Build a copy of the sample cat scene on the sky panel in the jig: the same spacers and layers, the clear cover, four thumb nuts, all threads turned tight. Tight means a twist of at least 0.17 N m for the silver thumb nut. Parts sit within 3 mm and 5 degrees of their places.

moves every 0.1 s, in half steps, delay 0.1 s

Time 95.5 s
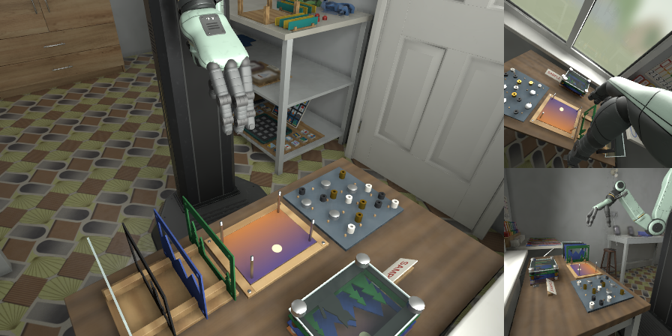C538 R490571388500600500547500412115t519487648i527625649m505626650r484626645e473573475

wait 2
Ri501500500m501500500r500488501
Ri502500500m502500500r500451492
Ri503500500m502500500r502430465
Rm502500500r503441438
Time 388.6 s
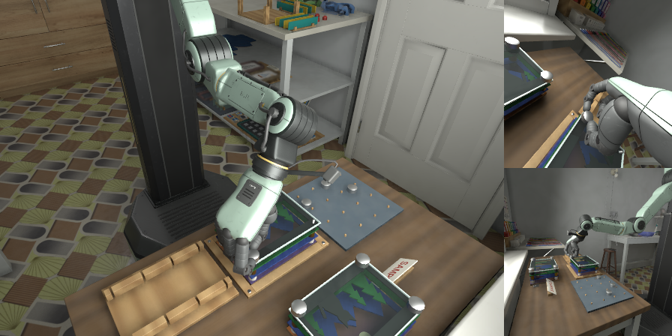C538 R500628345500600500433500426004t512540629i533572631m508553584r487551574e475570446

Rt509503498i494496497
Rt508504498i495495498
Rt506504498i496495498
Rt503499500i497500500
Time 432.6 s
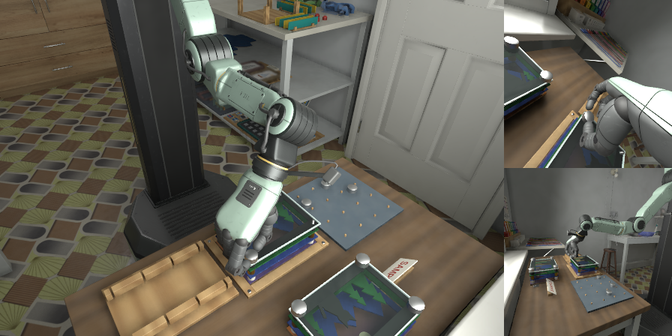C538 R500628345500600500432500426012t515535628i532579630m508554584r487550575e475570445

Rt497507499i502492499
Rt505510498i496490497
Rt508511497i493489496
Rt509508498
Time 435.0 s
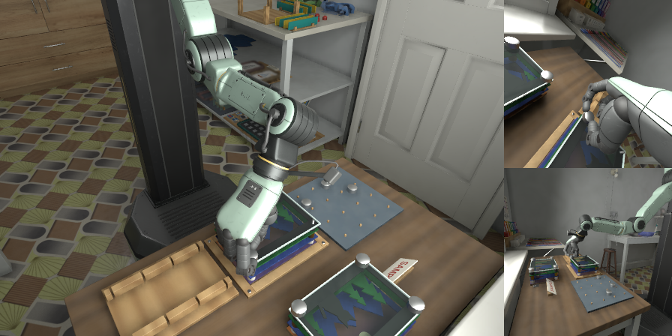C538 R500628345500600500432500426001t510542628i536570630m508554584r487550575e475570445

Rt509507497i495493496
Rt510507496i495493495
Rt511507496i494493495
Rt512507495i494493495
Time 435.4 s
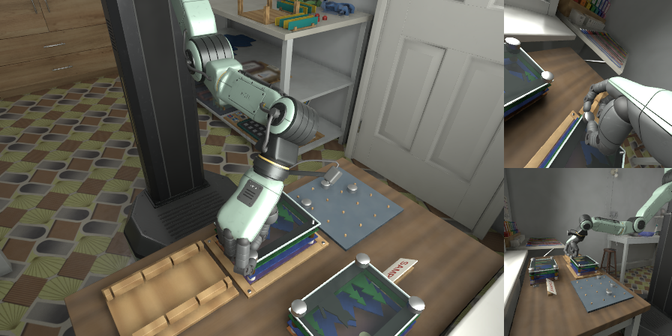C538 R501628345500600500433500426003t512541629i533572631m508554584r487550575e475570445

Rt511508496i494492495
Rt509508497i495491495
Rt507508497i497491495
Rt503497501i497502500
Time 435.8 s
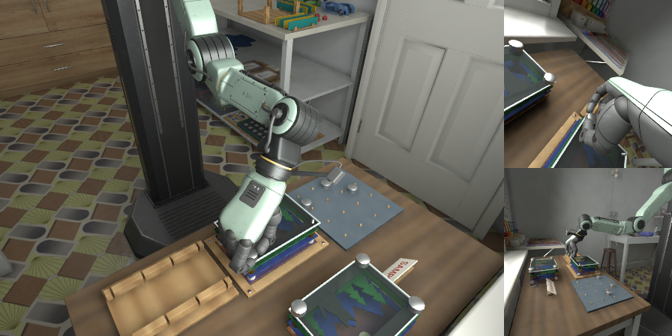C538 R501627344500600500433500426005t522540628i526574631m508554584r487550575e476569445

Rt502496500i498505500
Rt501495500i498507500
Rt498497500i501504500
Rt492499500i507501500
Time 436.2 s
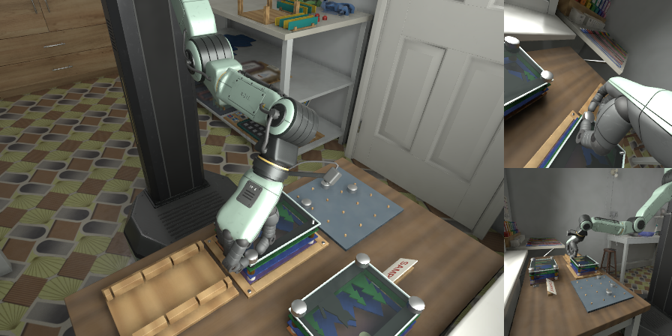C538 R500628345500600500432500426012t525535628i523579630m508554584r487550575e475570445

Rt486501500i512497500
Rt485504500i513494500
Rt491505500i508494499
Rt499508499i500492498
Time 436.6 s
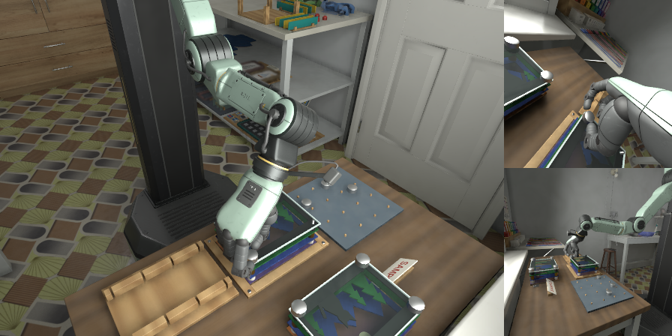C538 R500628345500600500432500426008t509537628i537576630m508554584r487550575e475570445

Rt506511498i495490497
Rt508511497i494489496
Rt508508498i495493497
Rt508507498
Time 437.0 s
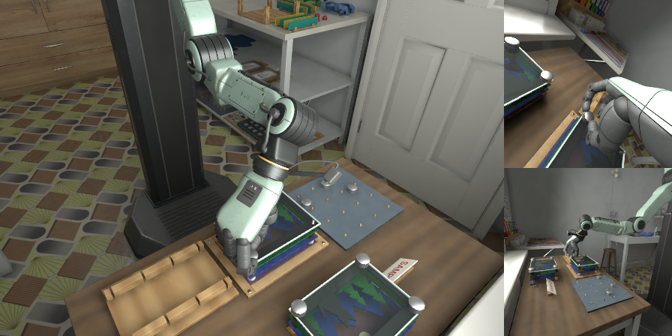C538 R500628345500600500432500426000t510542628i536570630m508554584r487550575e475570445

Rt508507497
hold
Rt509507497i495493496
hold
Rt509507496
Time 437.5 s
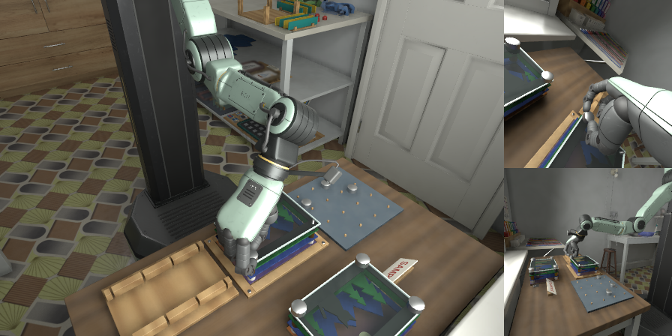C538 R500627345500600500432500426002t511541629i534571630m508554584r487550575e475570445

Rt510507496i496493495
hold
Rt501498500i500502499
Rt498496501i502504499
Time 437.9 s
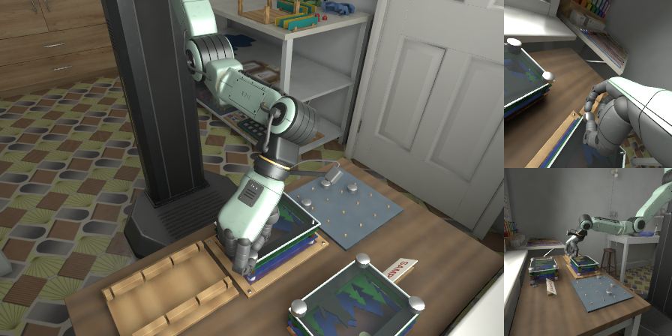C538 R501627345500600500433500426004t515540627i531573631m508554584r487550575e476570445

Rt497496501i503504499
Rt496498501i503502500
Rt495500500i504499500
Rt495502500i505497500
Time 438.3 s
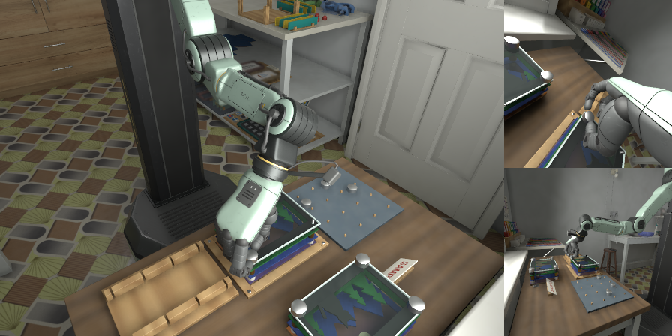C538 R500628345500600500432500426010t512536628i534577630m508554584r487550575e475570445

Rt496503500i503497500
Rt500505499i500495499
Rt505509498i495492497
Rt508511497i493489496
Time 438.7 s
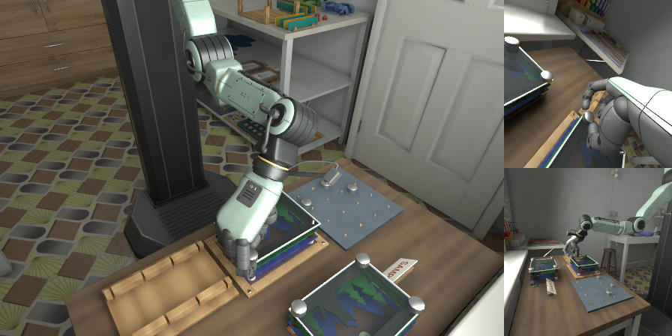C538 R500628345500600500432500426005t507540628i538573630m508554584r487550575e475570445

Rt509508498
Ri495493497
hold
hold
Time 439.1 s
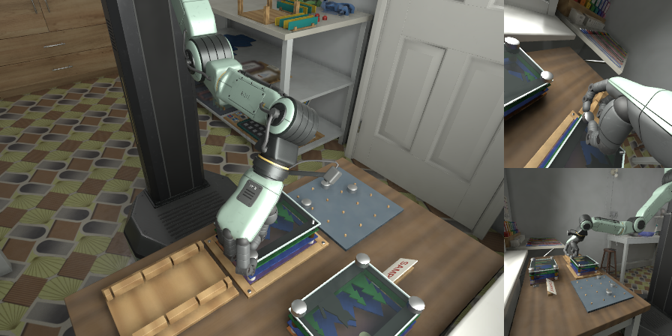C538 R500628345500600500432500426001t510542628i535570630m508554584r487550575e475570445

hold
Rt508507497
hold
Ri496493496
Rt508508497
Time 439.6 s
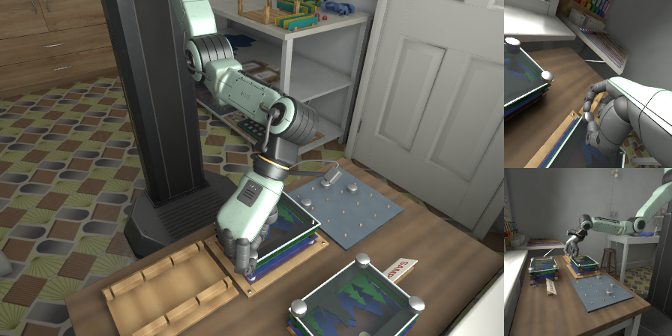C538 R500627345500600500433500426002t510541628i534571630m508554584r487550575e475570445

Rt507509497i497492496
Rt504504498i500497497
Rt500497499i503502499
Rt499496500i503504500
Rt501495500i499505500
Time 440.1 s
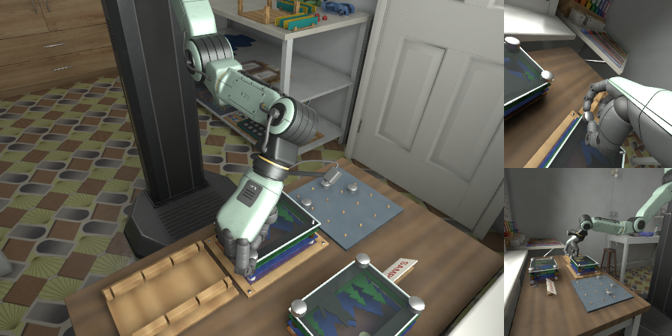C538 R500628345500600500432500426004t511540627i535573630m508554584r487550575e475570445

Rt506496500i494506500
Rt510497500i490505500
Rt510498500i490503500
Rt499500500i501500500m500500501
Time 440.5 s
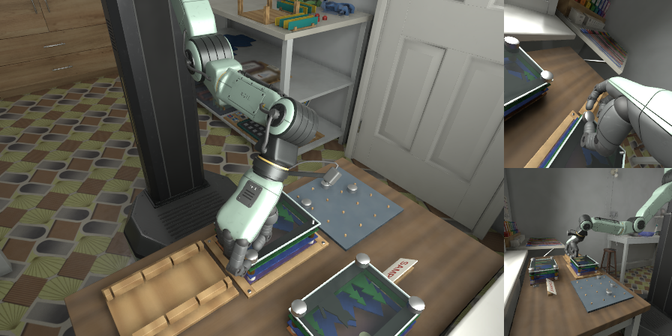C538 R500628345500600500432500426012t518535628i528580630m508554584r487550575e475570445

Rt502498501i497501501m500499504r500498503
Rt502497501m500499505r500498504
Rt504498501i496500501
Ri498499500
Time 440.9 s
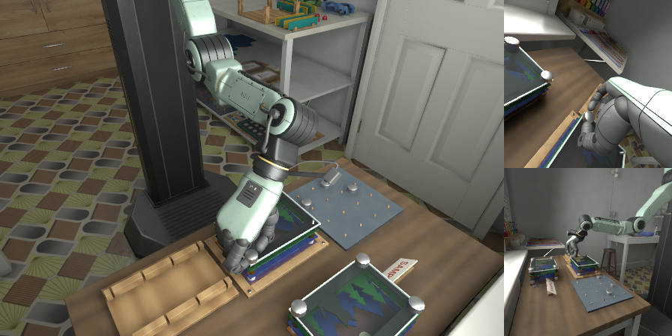C538 R500628345500600500432500426015t521533629i524581631m508553589r487549579e475570445

R498502499r500500501
hold
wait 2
Rt500503500i501496500
Rt500505500i501494500
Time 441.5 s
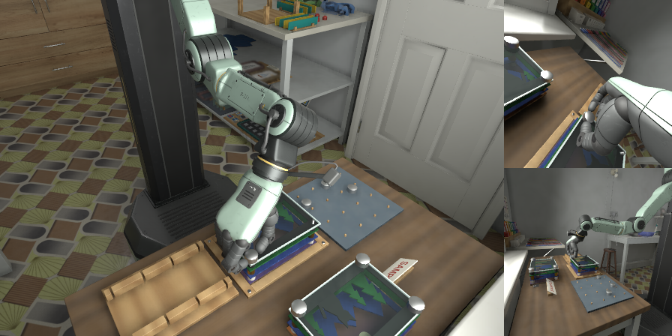C538 R500628345500600500432500426014t522533629i523580631m508553589r487548580e475570445

hold
Rt500499499i500499499
Rt500501498i500497498m500500499r500500499
Rt501505497i501493496m500500496r500500496
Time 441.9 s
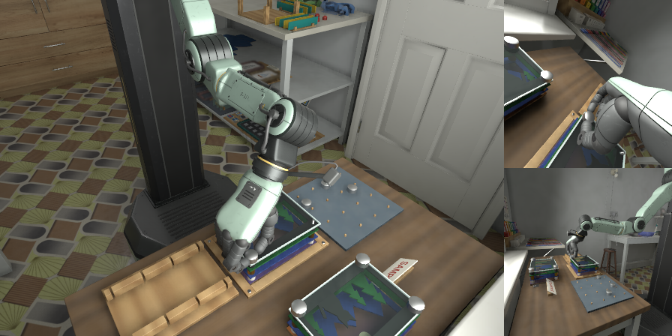C538 R500628345500600500432500426010t522535629i524576631m508553589r487548580e475570445

Rt501508497i502491496
Rm500500496r500500496
Rt500508498i501491497m500500496r500500497
Rm500500496r500500497
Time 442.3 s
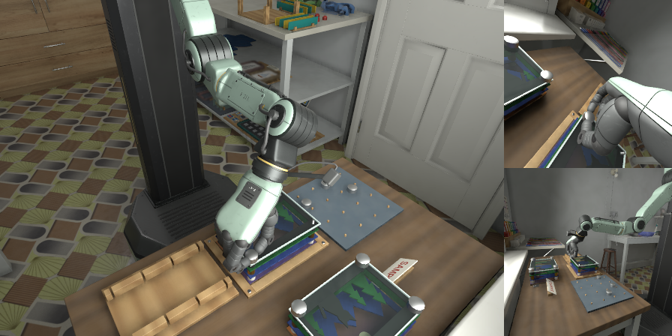C538 R500628345500600500432500426008t523536628i524575630m508553585r487549575e475570445

Rt501508497m500500496r500500497
Rm500500496r500501497
hold
Rm500500497r500501497
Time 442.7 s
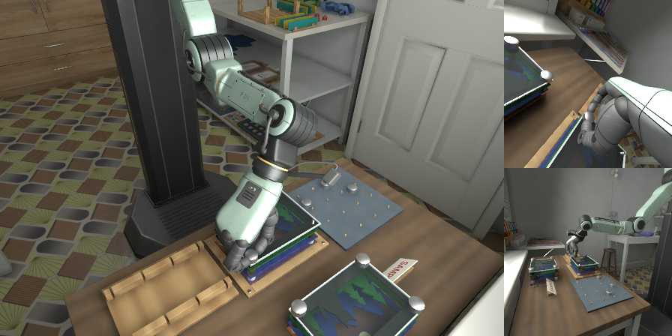C538 R500628345500600500432500426008t523536628i524575631m508553579r487549571e475570445

hold
Rm500501498r500501498
hold
Rm500501499r500502499
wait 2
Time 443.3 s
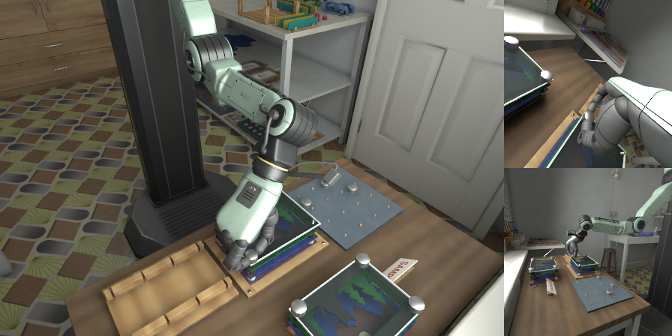C538 R500628345500600500432500426009t523536628i524575631m508554576r487552568e475570445

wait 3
Rt501506498i501495498m500500501r500500501
Rt500499500i500504500m500500503r500499502
Rt499497500i501505500r500499503
Rt495498500i506503500m500500503r500499503
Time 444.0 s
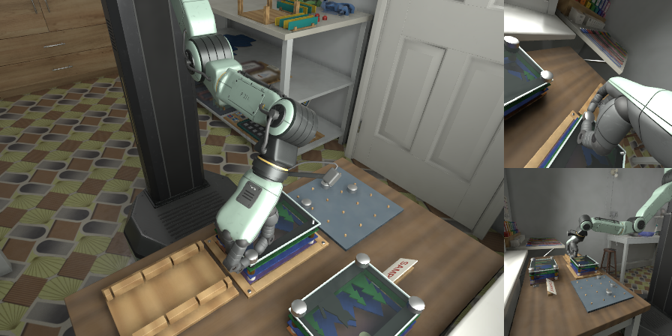C538 R500628345500600500432500426011t523536628i524577631m508554578r487551569e475570445

Rt489500500i510499500m500500503
Rt486503500i512495500r500500502
Rt490505500i509494500m500500502r500500502
Rt497507499i502493499
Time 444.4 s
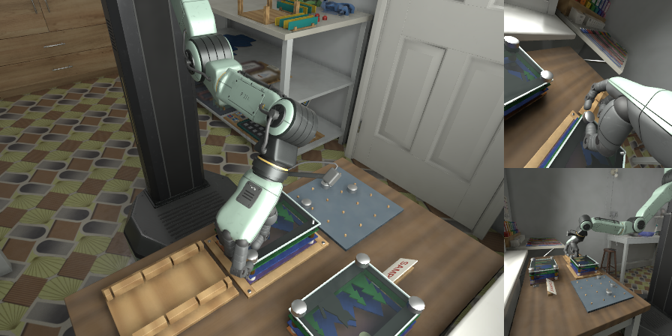C538 R500628345500600500432500426010t510536628i536576631m508554581r487551572e475570445

Rt504510498i496490497m500500501
Rt508511497i494489496m500500501r500500501
Rt509508498i495492497
Rm500500501
Rt509507497i494493496r500500501
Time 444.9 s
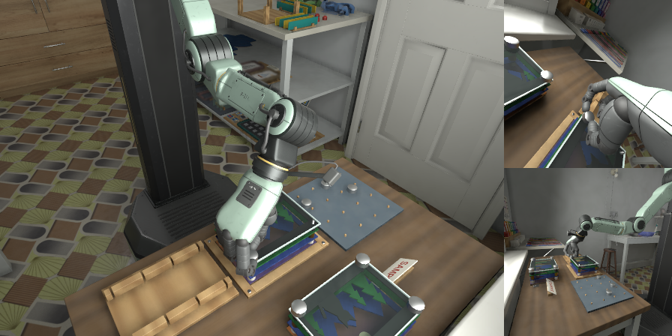C538 R500628345500600500432500426001t510541629i536570631m508554583r487551574e475570445

Rt510507496i494493495
Rt511507496i494493495m500500501
Rt511508496i494493495
Rt511509496i495492495
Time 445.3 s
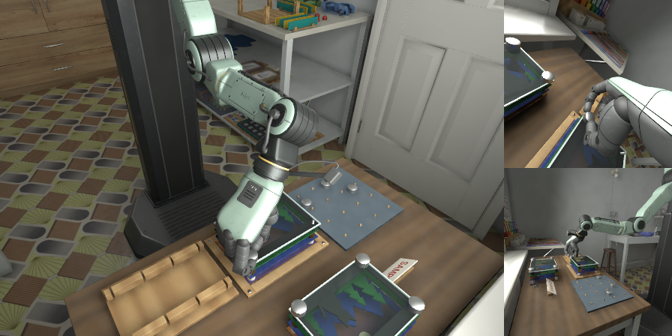C538 R501628345500600500433500426005t514539629i532572632m508554584r487551575e475570445

Rt508509496i495491495
Rt506509496i498492495
Rt500497500i497502500
R491506508t500496500i499506500
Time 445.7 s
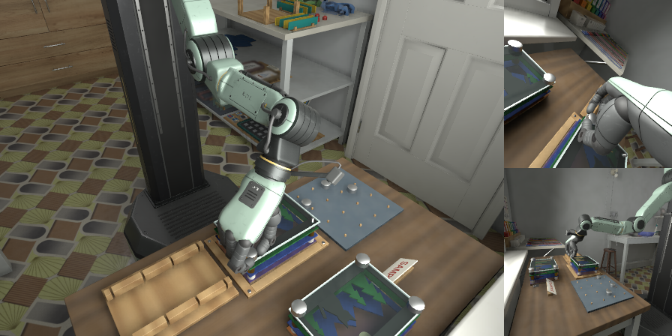C538 R501627344500600499433500426005t523538628i525573631m508554584r487551575e476569445

Rt499496500i499507501
Rt496498500i503504500
Rt491500500i509500500
Rt487502500i512496500
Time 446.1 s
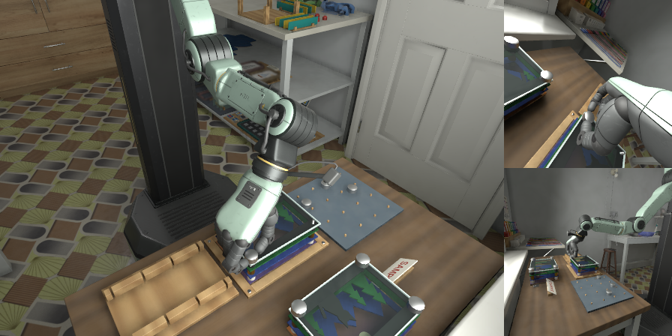C538 R500628345500600500432500426013t522534628i525579631m508554584r487551575e475570445

Rt487504500i511494500
Rt494505499i505494499
Rt502508499i498492498
Rt507511497i494489496
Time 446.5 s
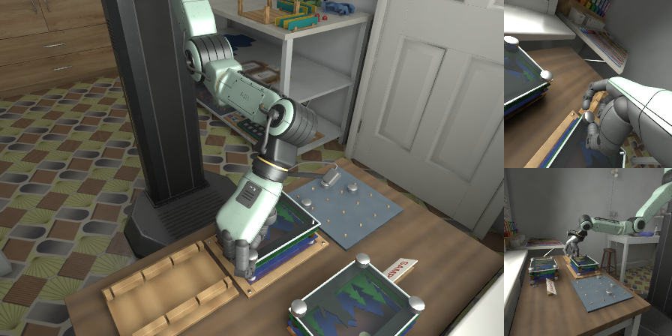C538 R500628345500600500432500426007t508538628i538573631m508554584r487551575e475570445

Rt509509498i494491496
Ri495493497
Rt509507497
Ri495493496
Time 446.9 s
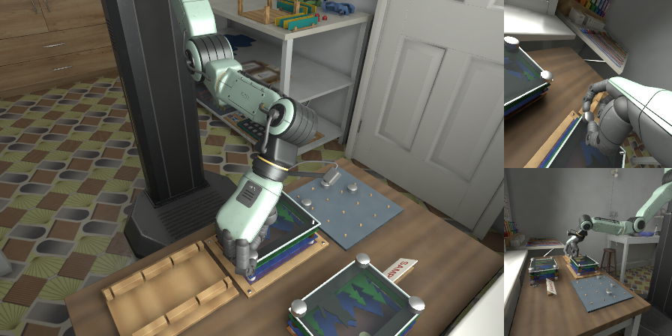C538 R500628345500600500432500426002t510541628i535570631m508554584r487551575e475570445

Rt510507496i494493495
Rt511507496i494493495
Rt512508496i495492495
Rt510508497i496491495
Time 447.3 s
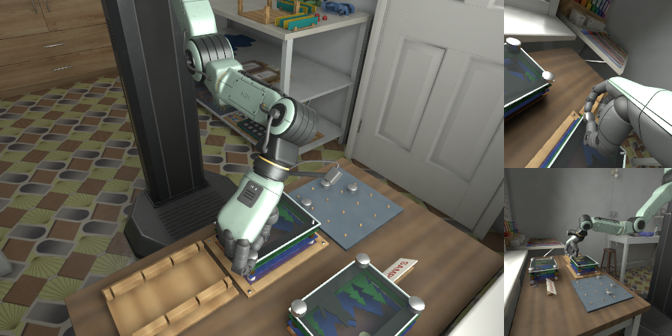C538 R501628345500600500433500426005t515539628i530573632m508554584r487551575e475570445

Rt508508497i496491495
Rt502498500i496501499
Rt501497500i498504499
Rt500496500i499507500
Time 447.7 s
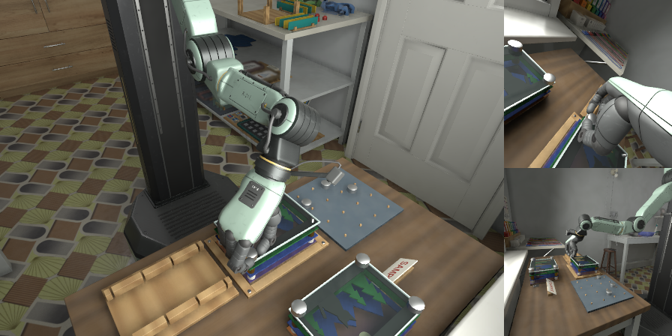C538 R501627344500600500433500426006t523538628i524573630m508554584r487551575e476569445

Rt498497500i502504500
Rt493499500i506501500
Rt488501500i511497500
Rt487504500i512495500
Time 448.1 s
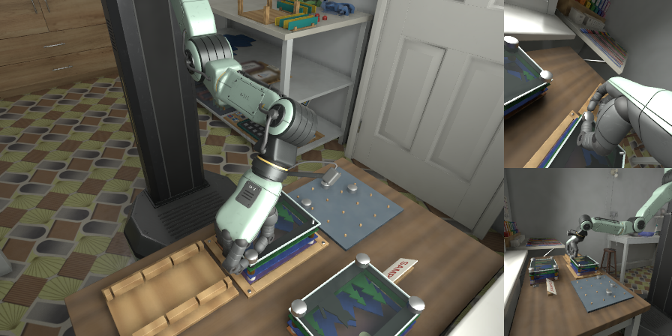C538 R500628345500600500432500426013t521534628i526579631m508554584r487551575e475570445

Rt491505500i508494500
Rt499507500i501493499
Rt505510498i495490497
Rt507511497i493489496
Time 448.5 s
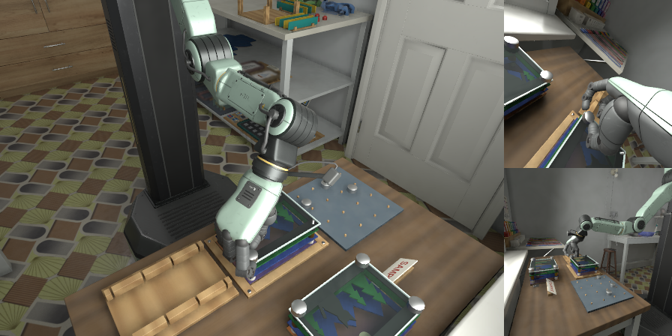C538 R500628345500600500432500426005t508539628i538572630m508554584r487551575e475570445

Rt508508498i495492497
Rt509507497i495493496
Ri495493496
Rt510507496i494493495
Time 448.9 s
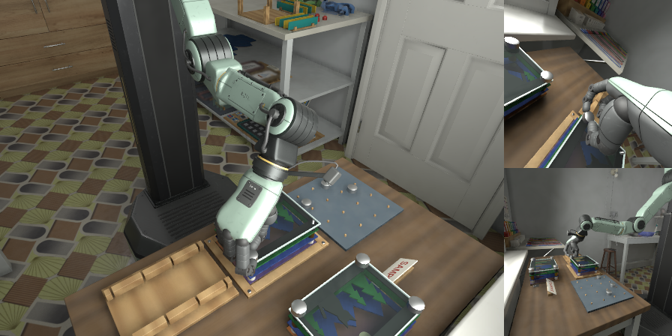C538 R500628345500600500432500426002t510541629i535570631m508554584r487551575e475570445

Rt511507496i494493495
Rt511508496i494493495
Rt510508497i495492495
Rt508508497i496491495
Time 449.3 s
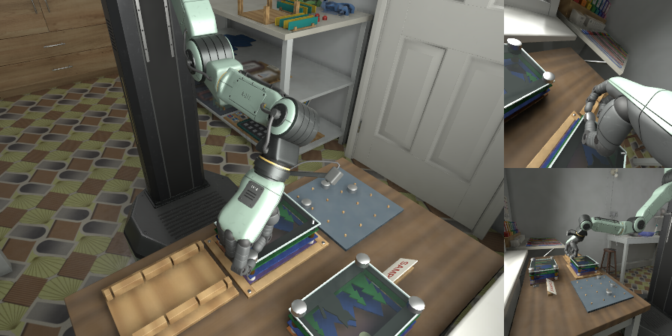C538 R501628344500600500433500426005t517539628i529573632m508554584r487551575e476569445

hold
Rt502506497i499493496
Rt501501499i500500499
Rt500496500i499506500
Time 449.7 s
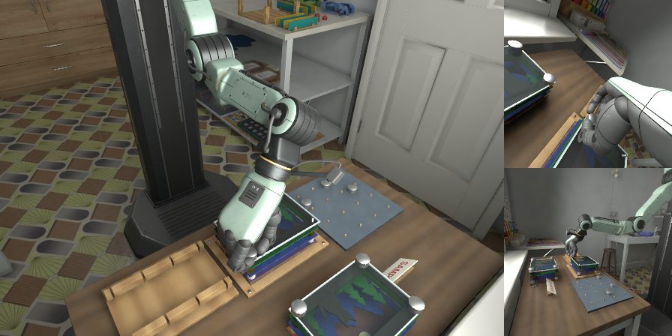C538 R501627344500600499433500426006t522538628i524573630m508554584r487551575e476569445

Ri499507501
hold
hold
hold
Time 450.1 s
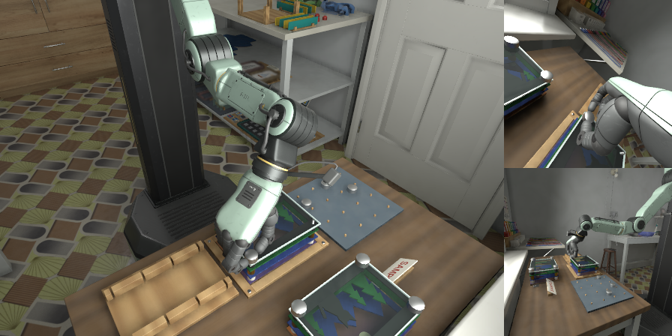C538 R500628345500600500432500426013t523534628i523579631m508554584r487551575e475570445

hold
Rt500499501m500499502r500499501
Rt500498501i500501500m500499505r500498504
Rm500499505r500498505
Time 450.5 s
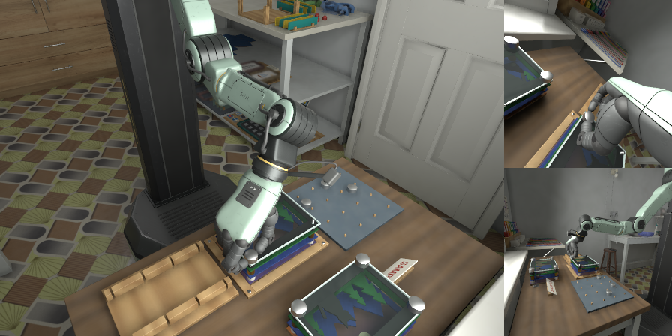C538 R500628345500600500432500426014t522534628i523580631m508553585r487550575e475570445

Rt500503500i500497500
Rt500505500i500495500
Ri501495500
Rt500498500i501494500
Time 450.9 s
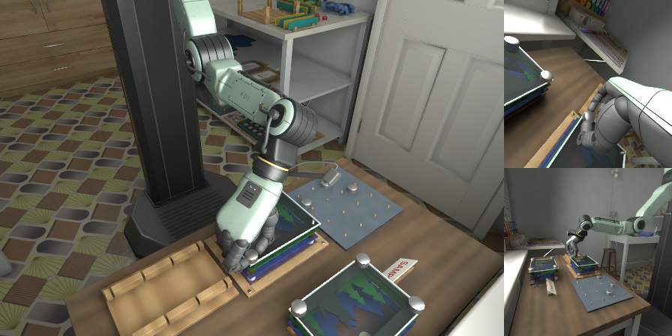C538 R500628345500600500432500426010t522535629i523577631m508553589r487548580e475570445

Rt500501499i501496498r500500499
Rt501507497i501492496m500500496r500500497
Rt501513494i502489493r500500496
R502498501m500500496r500500496
Rt501513495i502488495m500500496r500500497
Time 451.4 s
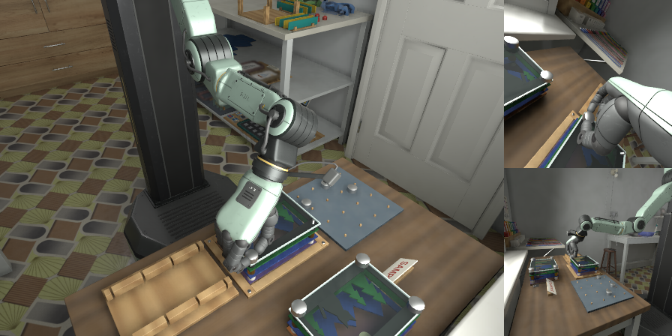C538 R500628345500600500432500426008t523536628i524574630m508553586r487549577e475570445

Rm500500496r500500497
Rm500500496r500500497
Ri502487494m500500496r500501497
Rm500500496r500501497
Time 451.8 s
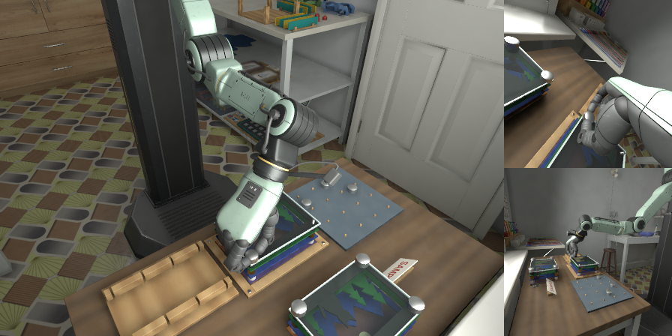C538 R500628345500600500432500426007t523537628i524574631m508553582r487549573e475570445

hold
R499498502500504500500m500501497r500501497
R499498502500514500500
R500500500500526500500
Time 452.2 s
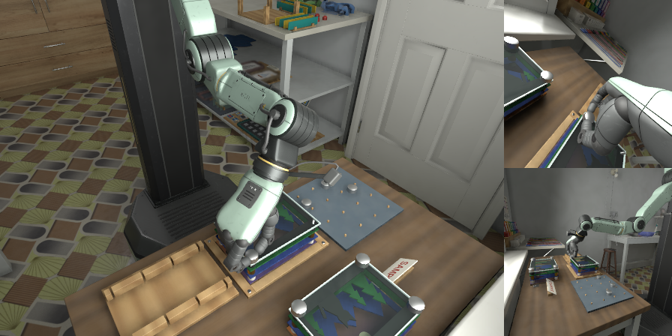C538 R500628345500600500431500427008t523537628i524574631m508553577r487550570e476569445

R501500503500532500500r500502499
R501498503500532500500
R501500503500532500500
R501500504500532500500
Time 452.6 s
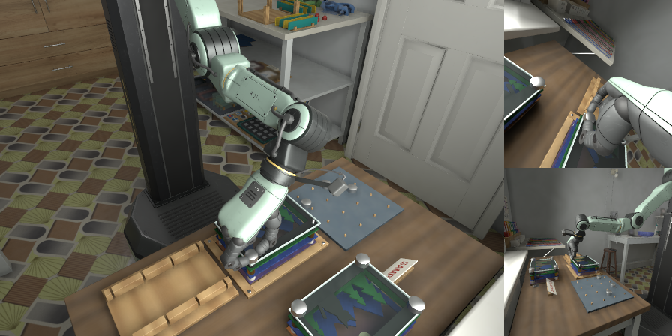C538 R500628345500600500417500444008t520537628i524574631m508554576r487552568e480563440

R501500504502528501500
R501500504502522501500
hold
R498500506500504500500
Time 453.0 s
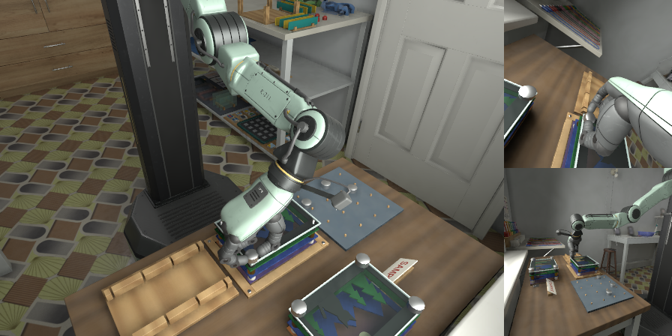C538 R500628344500600499408500461008t520537628i524575631m508554576r487552568e484554433

R498500506
hold
Rt504512495
hold
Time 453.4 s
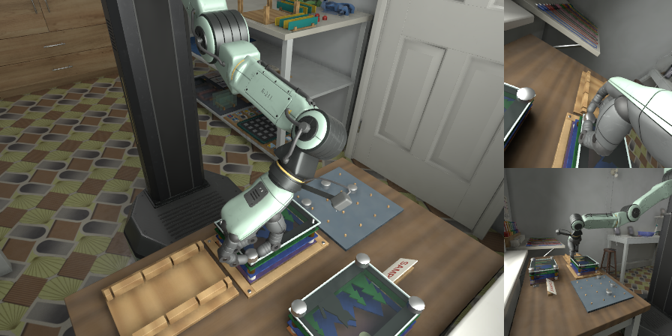C538 R500628345500600499407500463008t521537628i524574631m508554576r487552568e484554433

hold
hold
R499498502500500500500
hold
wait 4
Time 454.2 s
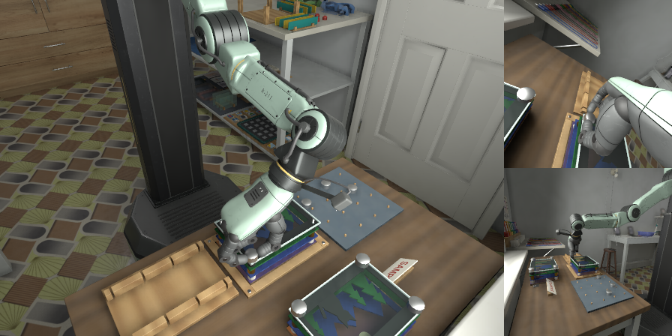C538 R500628345500600499407499462008t522537628i524574631m508554576r487552568e484554433

hold
hold
hold
R499500502t502507498i501493497
R499502504t500501500i500499500
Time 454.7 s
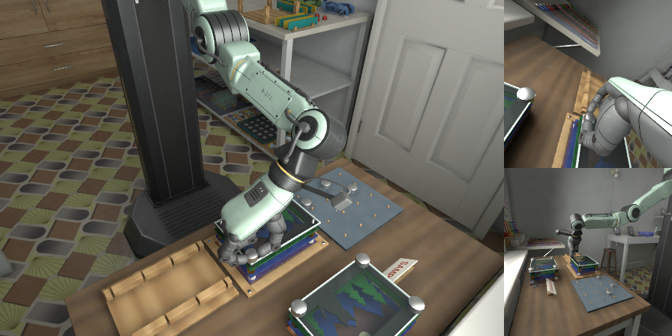C538 R500628345500600499407499462008t522537628i524574631m508554576r487552568e484554433

R501502504502502501500t500499500i500501500
hold
Rt500499499i500501499
Rt500498500
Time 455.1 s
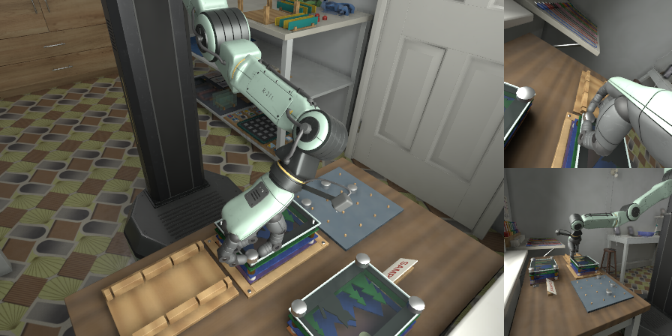C538 R500628345499600500407499463010t522536628i523576631m508554576r487552568e485552433

R499500502t500494502i500504500
Rt500493501i499507500m500499506r500498505
Rt500496500i499506499m500500507r500497508
Rt500500499i499502499m500500507r500497508
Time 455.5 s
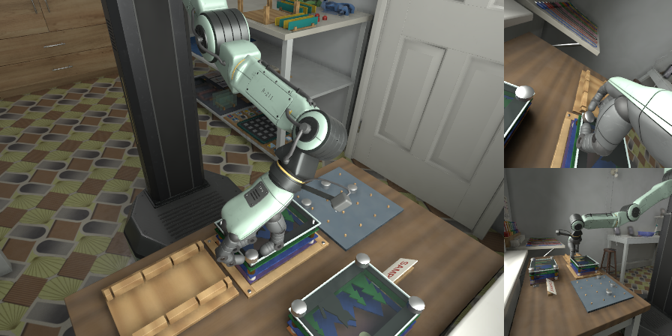C538 R500628345499600500407500463019t522529629i523582631m508553579r487551570e485553433

Ri500499500m500500507r500499506
Rm500499506r500499504
Rr500500503
Rm500500502
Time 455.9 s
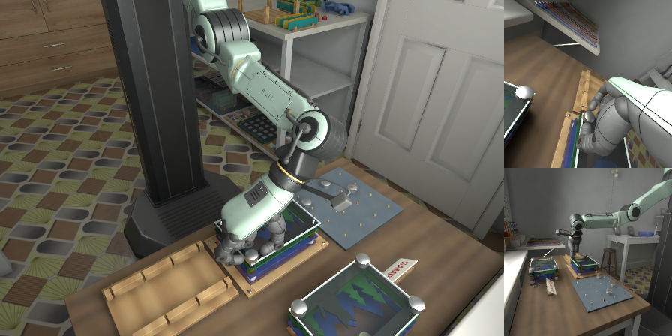C538 R500628345499600500407500463018t522530628i523582631m508553588r487548578e485553433

R500494500r500500501
R500484500
R503474503500496500500
R509470511500486500500
